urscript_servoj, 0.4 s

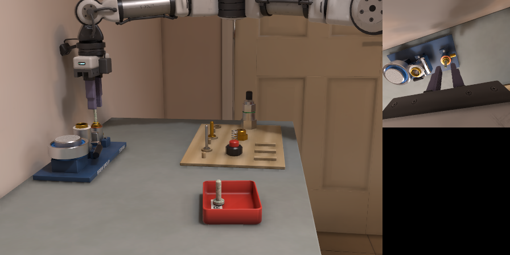R joints 33 94 -97 59 -82 85 -150, 900 -35 125, 1 1 -100, -6 -100 -1, 23. Torso joints 667. Base. Camera 474 1038 360, 16 -95 -26, -99 -16 -2
servoj([0.5681, 1.6461, -1.6992, 1.0364, -1.4368, 1.4919, -2.6215])
rq_move(203)
set_torso([0.667])
set_base([0.000, 0.000, 0.0000])

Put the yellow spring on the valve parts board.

servoj([0.5630, 1.5958, -1.7275, 1.0295, -1.4651, 1.4414, -2.6221])
